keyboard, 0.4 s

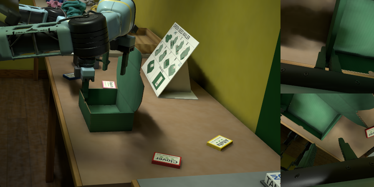R -40 428 1330, -1 100 0, 92 1 -38, 57. L -151 610 1525, 2 100 0, 29 -1 -96, 9. Base. Camera 660, 4 36 93, 99 -12 0

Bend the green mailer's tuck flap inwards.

R> d53 r58 w41 i7 q26 j1 z5 L> x2
